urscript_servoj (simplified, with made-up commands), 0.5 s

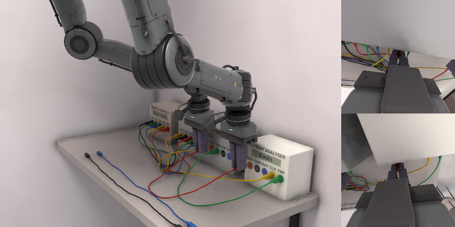R joints 10 6 -25 71 -25 -71 45, 452 -116 70, 10 0 -100, 6 -100 0, 10. L joints 15 4 -37 67 -25 -70 63, 441 52 67, 10 1 -99, 6 -100 0, 10. Torso joints 720. Base. Camera -226 -906 476, 49 84 -25, 87 -50 1
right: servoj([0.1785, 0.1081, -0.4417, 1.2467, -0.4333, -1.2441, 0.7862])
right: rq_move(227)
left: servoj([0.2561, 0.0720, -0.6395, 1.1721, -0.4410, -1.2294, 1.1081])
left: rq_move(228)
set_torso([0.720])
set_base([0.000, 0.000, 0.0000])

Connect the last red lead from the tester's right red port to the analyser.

right: servoj([0.2233, 0.0950, -0.4421, 1.1963, -0.4256, -1.2276, 0.7743])
right: rq_move(255)
left: servoj([0.2925, 0.0568, -0.6255, 1.1228, -0.4359, -1.2115, 1.0941])
left: rq_move(255)
